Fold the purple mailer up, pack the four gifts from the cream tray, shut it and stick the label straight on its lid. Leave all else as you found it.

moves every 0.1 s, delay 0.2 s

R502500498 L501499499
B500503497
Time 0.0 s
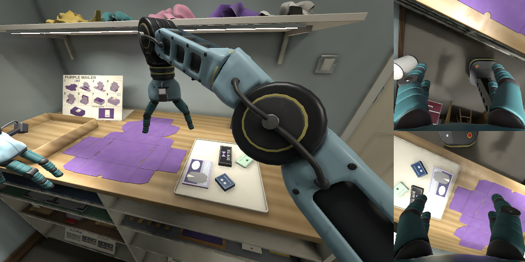C531 R479551346500600500401500483112t519434631i519566631m481566631r481434631e526522291 L392573310500600500599500517112t519566631i519434631m481434631r481566631e389516234 E490531

B500513490
B500525481
B500536472
B500545465
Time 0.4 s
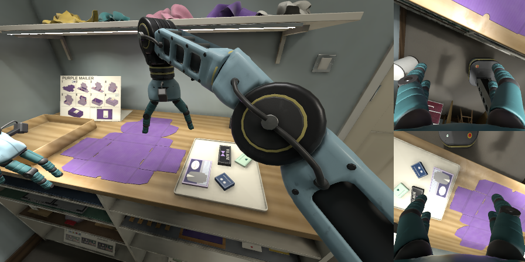C531 R478551345500600500401500483112t519434631i519566631m481566631r481434631e525522291 L391573310500600500599500517112t519566631i519434631m481434631r481566631e389516233 E490531

B501551459
B501554456
B501555457
B501552459
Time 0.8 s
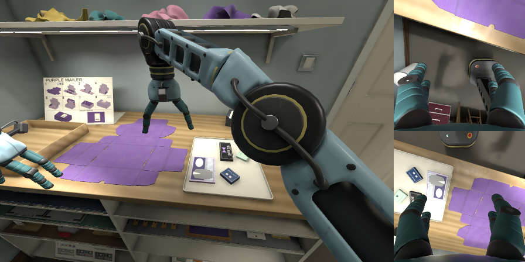C531 R479551346500600500401500483112t519434631i519566631m481566631r481434631e528522293 L391573310500600500599500517112t519566631i519434631m481434631r481566631e392516233 E490531

B501546463
B500538469
B500529478
B500517487
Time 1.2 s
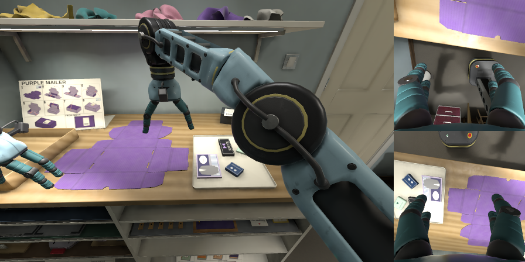C531 R479551346501600500401500483112t519434631i519566631m481566631r481434631e527522291 L392573310500600500599500517112t519566631i519434631m481434631r481566631e390516234 E490531

B501507495
B506507498
B513516496
B521527493
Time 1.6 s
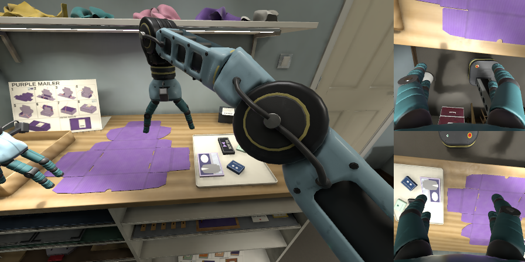C531 R479550346500600500401500483112t519434631i519566631m481566631r481434631e527522291 L392573310500600500599500517112t519566631i519434631m481434631r481566631e390516234 E490531

B528536490
B534542488
B537546487
B539548487
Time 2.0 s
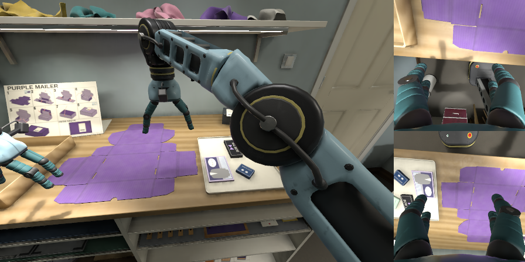C531 R479551346500600500401500483112t519434631i519566631m481566631r481434631e526523292 L391573311500600500599500517112t519566631i519434631m481434631r481566631e389516234 E490531

B538548487
B536545488
B532541489
B527534491
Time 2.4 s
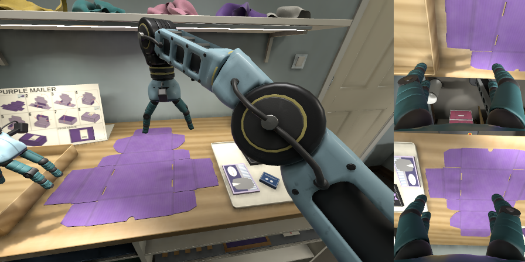C531 R479551345500600500401500483112t519434631i519566631m481566631r481434631e529522290 L391573310500600500599500517112t519566631i519434631m481434631r481566631e392516231 E490531

B520525493
B512515496
B505506498
hold
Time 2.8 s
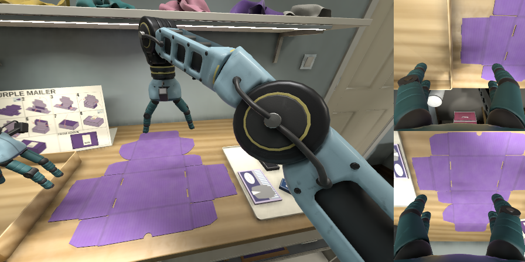C531 R479551345501600500401500483112t519434631i519566631m481566631r481434631e529522290 L392573310500600499599500517112t519566631i519434631m481434631r481566631e391516232 E490531

hold
hold
hold
hold
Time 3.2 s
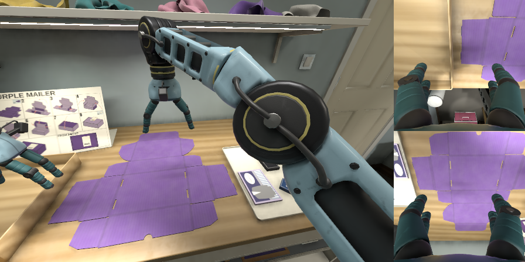C531 R479550345500600500401500483112t519434631i519566631m481566631r481434631e526522291 L391573310500600500599500517112t519566631i519434631m481434631r481566631e389516234 E490531

hold
hold
hold
R502496498e498498501 L501495499e500496502
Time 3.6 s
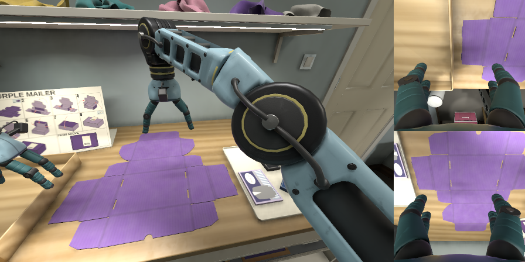C531 R479551345500600500401500483112t519434631i519566631m481566631r481434631e526522291 L392573310500600500599500517112t519566631i519434631m481434631r481566631e389516234 E490531

R501488498e498490501 L501487499e500488502
R502479498e497484501 L501478499e500480502
R502471498e489487501 L501470499e501475502
R502469498e487488500 L501469499e501473502
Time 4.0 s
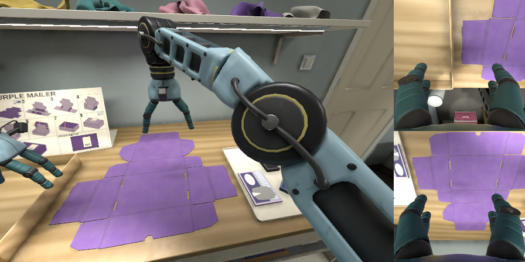C531 R479550345500600500401500483112t519434631i519566631m481566631r481434631e526523291 L392573310500600500599500517112t519566631i519434631m481434631r481566631e389517233 E490531

R502472499e491483500 L501471499e501473502
R502473499e495479500 L501472499e501473502
R502474498e497477501 L501472499e500474502
R502474498e499476501 L502473499e500474502
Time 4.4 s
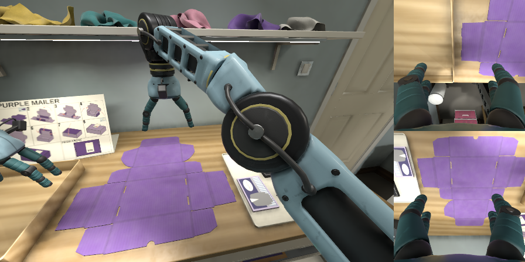C531 R479549346500600500401500483112t519434631i519566631m481566631r481434631e523526291 L391571310500600500599500517112t519566631i519434631m481434631r481566631e389517234 E490531

R502474498e500475501 L501473499e500474502
R502476498e504470501 L501475499e500474502
R502480498e511464501 L501479499e499475502
Re510473501
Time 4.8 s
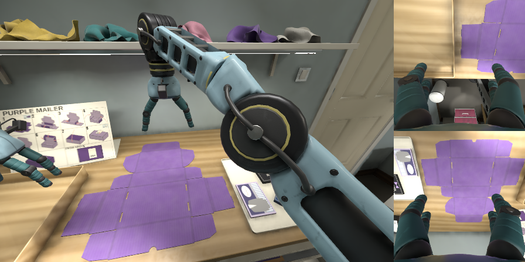C531 R479549346500600500401500483112t519434631i519566631m481566631r481434631e523526291 L391571310500600500599500517112t519566631i519434631m481434631r481566631e389517233 E490531

hold
hold
hold
R502499498
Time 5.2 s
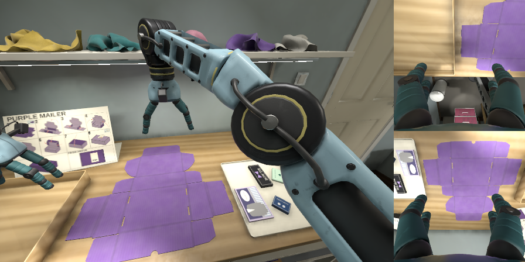C531 R479551346500600500401500483112t519434631i519566631m481566631r481434631e526522291 L391573310500600500599500517112t519566631i519434631m481434631r481566631e389516234 E490531

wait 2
E504507
E515527
E528553
E536568
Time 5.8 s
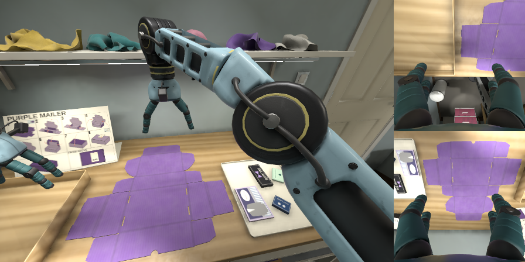C532 R480550346500600500401500484112t519434631i519566631m481566631r481434631e527522291 L392573311500600500599500516112t519566631i519434631m481434631r481566631e389516235 E491532

E533562
hold
hold
hold
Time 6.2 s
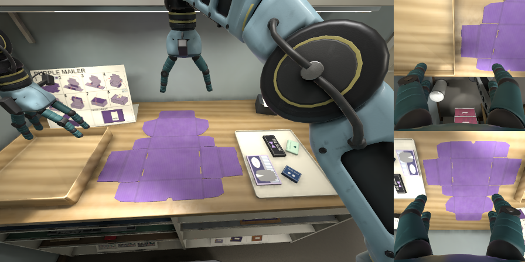C545 R495546349500600500400500496112t519434631i519566631m481566631r481434631e534517289 L403568326500600500600500504112t519566631i519434631m481434631r481566631e391511251 E498545

hold
hold
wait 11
R513512500t500509500i500491500m500491500r500509500
R525525501t500512500i500488500m500488500r500512500e542484503
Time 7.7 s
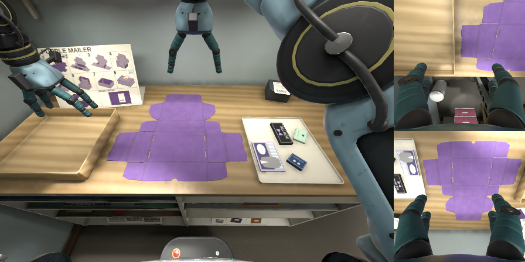C549 R499544350500600500400500500112t519434631i519566631m481566631r481434631e536516289 L407567330500600500600500500112t519566631i519434631m481434631r481566631e391510255 E500549

R537536502t500511500i500489500m500489500r500511500e557485505
R543542502t500511499i500490499m500490499r500510499e558493506
R545545503t500511499i500489500m500489500r500511500e555502507
R545547503t500511493i500489496m500489496r500511496e550508506
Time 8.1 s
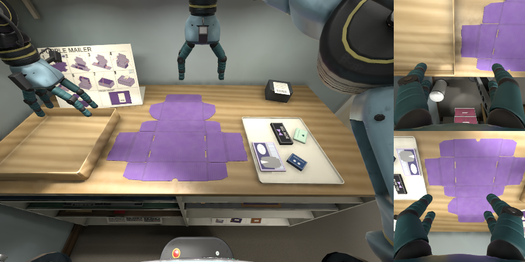C549 R507553352501600500400501500091t519447631i519554632m481554632r481446632e553511290 L407567330500600500600500500112t519566631i519434631m481434631r481566631e392510255 E500549

R545548503t500514486i500488489m500488489r500512489e545512505
R546548503t500516483i500484483m500484483r500516483e543518506
R547548504t500512486i500486484m500486484r500514484e540520505
R547548504t500509491i500489488m500489488r500511488e537521504
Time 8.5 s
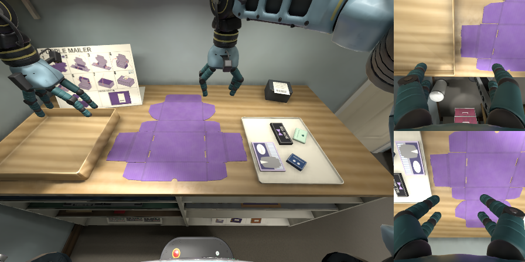C549 R522569353500600500400500500060t519464621i519540625m481540625r481460625e570514291 L406567330500600500600500500112t519566631i519434631m481434631r481566631e391510255 E500549

R546548504t500508495i500491492m500491492r500509492e536525504
R545549504t500510498i500492496m500492496r500508496e533527503
R543551504t500504500i500491498m500491498r500509498e531532503
R540553502500501500500t500502500i500498499m500498499r500502499e527532502
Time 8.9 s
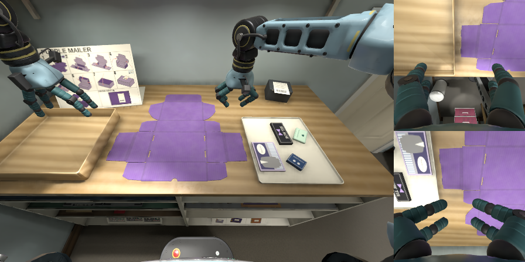C549 R535584355500600500400500500034t519476610i519526611m481526611r481474611e579519292 L406567330500600500600500500112t519566631i519434631m481434631r481566631e391510255 E500549

R536556501t500506497i500495496m500495496r500505496
R532557500t500502500i500497500m500497500r500503500e519533502
R527553500t500502498i500494497m500494497r500506497e515532502
R523545499t500499501i500499501m500499501r500501501e511527502
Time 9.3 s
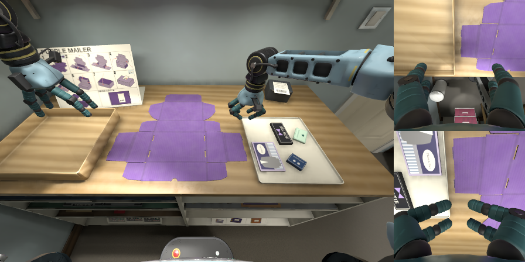C549 R550604356500600499400500500019t519484608i519519608m481519608r481481608e591532293 L406567330500600500600500500112t519566631i519434631m481434631r481566631e391510255 E500549

R515529499t500499501i500500501m500500501r500500501e506517501
hold
R503504499
hold
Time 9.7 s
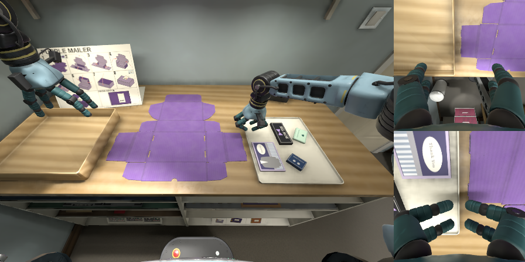C549 R557619356500600499400500500017t519483609i519517608m481517608r481483608e594539293 L406567330500600500600500500112t519566631i519434631m481434631r481566631e391510255 E500549

R500500499
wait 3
R500499498
hold
R501499498
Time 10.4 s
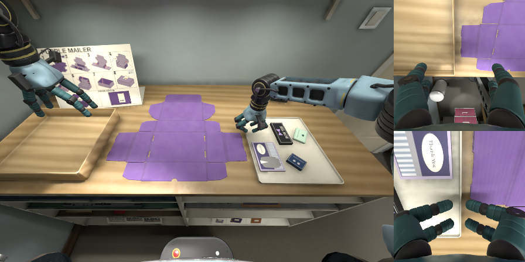C549 R557619357500600500400500501018t519483609i519517609m481517609r481483609e594539294 L406567330500600500600500500112t519566631i519434631m481434631r481566631e391510255 E500549

hold
hold
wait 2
L498499498500498500500
L492499495501495499500
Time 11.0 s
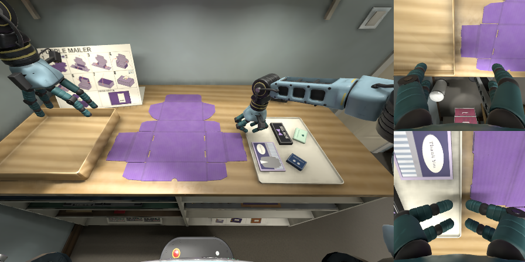C549 R557619356500600500400500501018t519483609i519517609m481517609r481483609e594539293 L406567330500600500600500500112t519566631i519434631m481434631r481566631e391510255 E500549

L483499491501489498500
L473500486502482497500
L465503481501476496500
L461508476501470494500
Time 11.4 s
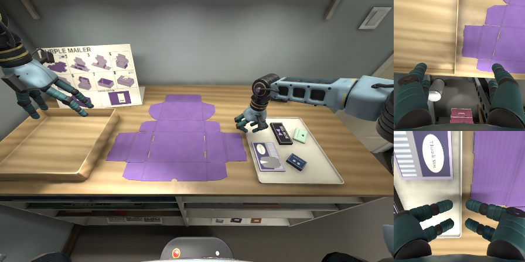C549 R557619356500600500400500501018t519483609i519517609m481517609r481483609e594539293 L403567329502600501600498508112t519566631i519434631m481434631r481566631e389511253 E500549

L461515473500466491500e476530471
L467524473498464489500e475539472
L477534475496463486500e476547477
L491542480493464484500e478555485
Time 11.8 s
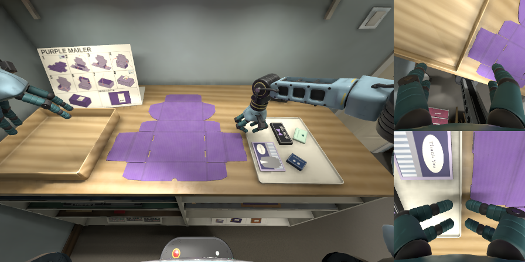C549 R558619356500600500400500501018t519483609i519517609m481517609r481483609e594539294 L389571320511599504587488547112t519566631i519434631m481434631r481566631e380521241 E500549

L508547488491467483500e482560495
L528549498488471484500e486566509
L548546508486477486500
L565538517486482489500e499564538
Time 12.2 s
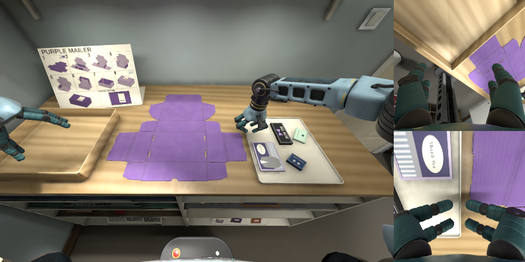C549 R558619356500600500400500501018t519483609i519517609m481517609r481483609e594539294 L389586316529596504558479579112t519566631i519434631m481434631r481566631e374540237 E500549

L577528523486487493500e507551550
L585516526487489498500e515537559
L589506526489490504500e521522564
L588499524491489509500e526507565
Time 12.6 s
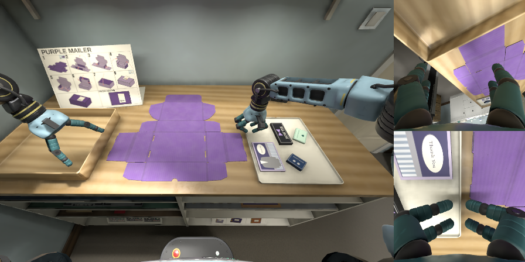C549 R558619356500600500400500501018t519483609i519517609m481517609r481483609e594539294 L413597323539592494540489591112t519566631i519434631m481434631r481566631e375559252 E500549

L582494521493487513500e530494563
L573491517496485516500e533483559
L562490513499483517500e532476549
L550490510502483518500e531472541
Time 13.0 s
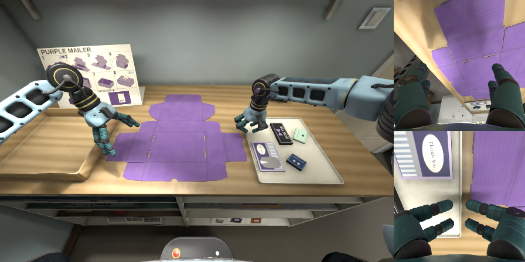C549 R557619356500600500400500501018t519483609i519517609m481517609r481483609e594539293 L441597330527596489528503596112t519566631i519434631m481434631r481566631e384559273 E500549

Re497499502 L539490508504484517500e529470533
L529492506505486515500e527472526
L520493505505488512500e521476518
L513494503504491509500e517482513
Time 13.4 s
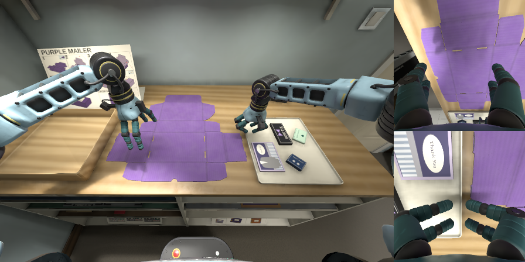C549 R557620356500600500400500501018t519483609i519517609m481517609r481483609e594539293 L454594334510599494510504599112t519566631i519434631m481434631r481566631e392553283 E500549

L507496501503495506500e510487507
L503498500e506494504
hold
hold
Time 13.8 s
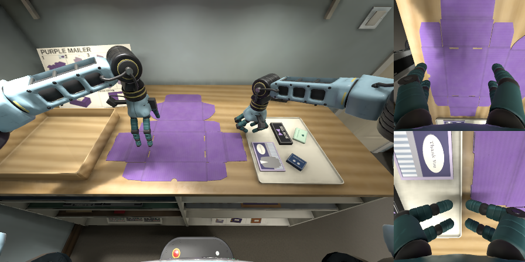C549 R557619356500600500400500501018t519483609i519517609m481517609r481483609e594539293 L458592335500600499500501600112t519566631i519434631m481434631r481566631e398545288 E500549

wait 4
L500499498
hold
L500499498
hold
hold
R499510501 L503502502t500492500i500508500m500508500r500492500
R498520502 L507506505t500488500i500512500m500512500r500488500
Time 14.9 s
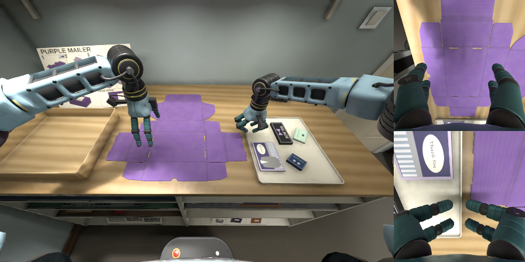C549 R557619356500600500400500501018t519483609i519517609m481517609r481483609e594539293 L458592335500600500500500600112t519566631i519434631m481434631r481566631e398544288 E500549

R498525502 L511510510t500489500i500512500m500512500r500488500
R498524500501500500500t500505500i500495500m500495500r500505500 L515513513t500489500i500511500m500511500r500489500
R499516500 L517514515t500489500i500511500m500511500r500489500
R502508499t500505500i500495500m500495500r500505500 L518515516501499499500t500489500i500511500m500511500r500489500
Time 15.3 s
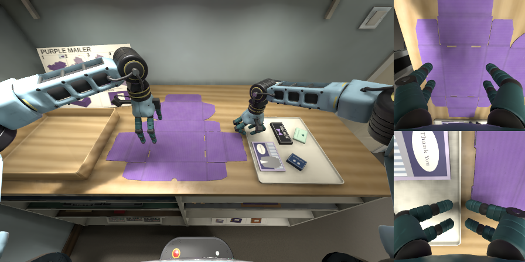C549 R557625357500600499400500501018t519483609i519517609m481517609r481483609e592541295 L461594337500600499500501600092t519554631i519446631m481446631r481554631e400545290 E500549

R514502499t500505500i500495500m500495500r500505500 L519516516t500489500i500511500m500511500r500489500
R528500498t500505500i500495500m500495500r500505500 L519516517t500489500i500511500m500511500r500489500
R541499498t500505500i500499500m500501500r500505500 L519516517t500489500i500511500m500511500r500489500
R547499498t500505500i500501500m500502500r500505500e521507488 L519516517t500490500i500511500m500511500r500489500
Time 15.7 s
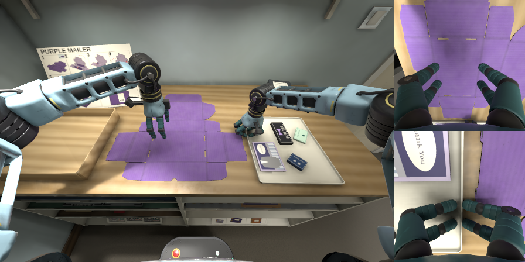C549 R559628357500600501400500501005t519490609i519511609m481511609r481489609e593543295 L467600343500600499499501600065t519540631i519458631m481458631r481542631e407547294 E500549

R549499499t500501499i500498499m500498499r500501499e521510487 L519517516t500495500i500505500m500505500r500495500
R549500499t500502497i500492495m500492496r500505496e518511489 L517519515t500497500i500505500m500505500r500495500
R549500498t500504495i500487491m500488492r500508492 L512522511t500496499i500505499m500505499r500495499
R548499498t500505495i500487490m500489492r500510491 L507523506t500492498i500512497m500512497r500488497
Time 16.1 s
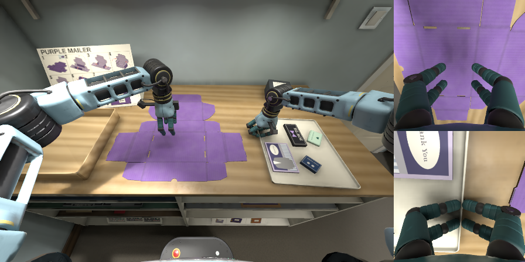C549 R574629357499600501400499501001t519494608i519511610m481510609r481493609e600545290 L473606349500600499499501600045t519529631i519468632m481468632r481532632e414549298 E500549

R545499498500500499500t500504497i500489492 L503521502t500500499i500502500m500502500r500498500
R540498499t500503498i500492495m500494496r500507495 L501517500t500503500
R526498499t500501499i500498498m500498498r500502498 L499511499t500504501i500496501m500496501r500504501
R513498499t500499500i500501500m500501500r500499500 L499505499
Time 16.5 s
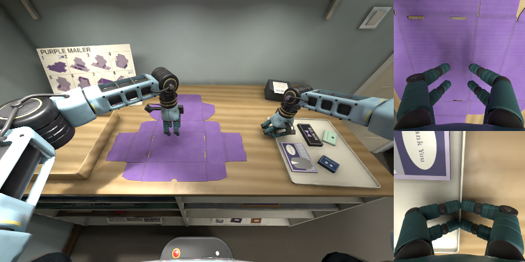C549 R590629357500600500400500501000t519495607i519508608m481507607r481493608e605547286 L476613352501600499499501600034t519525630i519475630m481475630r481525630e418553300 E500549

Rt500497500i500503500m500503500r500497500
Rt500495500i500505500m500505500r500495500
Rt500491501i500508500m500508500r500492500
Ri500506500
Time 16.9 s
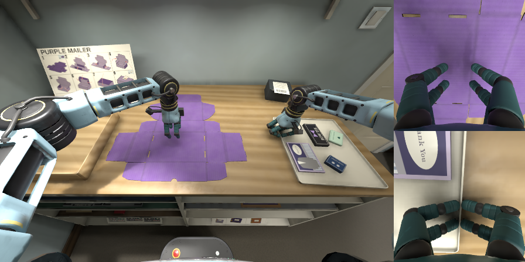C549 R595629357500600500400500501003t519492607i519511609m481509608r481491608e607548285 L476615352501600500499500600040t519528631i519472631m481472631r481528631e419554300 E500549

Ri500502500m500504501
Rt500498501m500501501
hold
hold
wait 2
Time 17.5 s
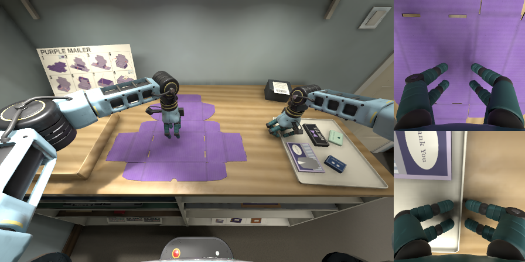C549 R595628357500600500400500501016t519484609i519516609m481516609r481483609e606548285 L476615352501600500499500600040t519528631i519472631m481472631r481528631e419554300 E500549

hold
R498499498
hold
hold
R499499499
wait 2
R499485499t500498500i500502500m500502500r500498500
R497472497500499500500t500494500i500506500m500506500r500494500
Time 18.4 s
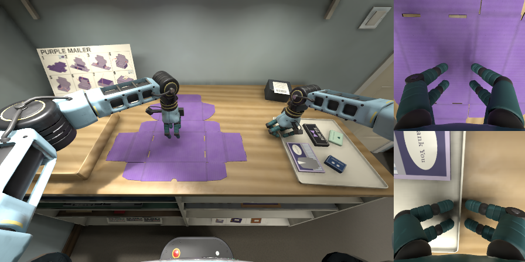C549 R595628357500600500400500501016t519484609i519516609m481516609r481483609e607548285 L476615352501600500499500600040t519528631i519472631m481472631r481528631e419554300 E500549

R487467491500494500500t500493500i500506500m500507500
R474470483500488500500i500505500
R455477472500479500500t500498500r500498500
R440482464499471500500
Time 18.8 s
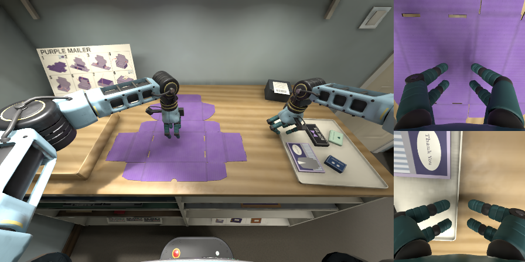C549 R593621355500600501400500497027t519478609i519521609m481521609r481479609e608545283 L476615352501600500499500600040t519528631i519472631m481472631r481528631e419554300 E500549

R430484457499466500500
R426485454499464500500e497487500
R425486453499463500500e492486505
R424487453499463500500e486486511
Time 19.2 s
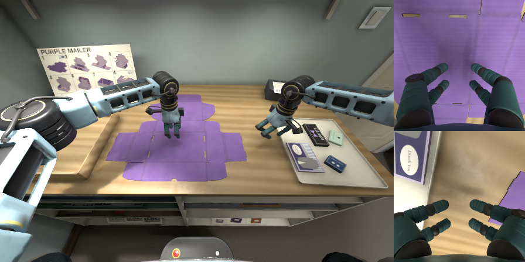C549 R570614342501600501408501460030t519477609i519523609m481523609r481477609e611540279 L476615352501600500499500600040t519528631i519472631m481472631r481528631e419554300 E500549

R423490454501464499500e481487516
R422494456504464498500e473487522
R421501458511466495500e462486528
R420508460517468493500e449485533
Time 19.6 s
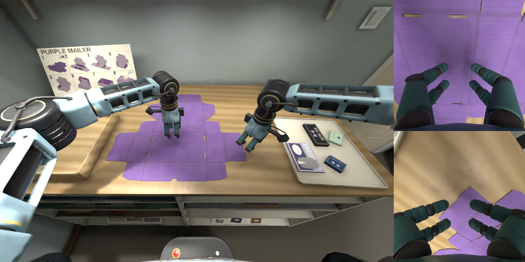C549 R548610329502600503429503430030t519477609i519523609m481523609r481477609e607536282 L476615352501600500499500600040t519528631i519472631m481472631r481528631e419554300 E500549

R419513461521470492500e433485536
R418515461523470493500
R418516461524470493500
R420516462524471493500
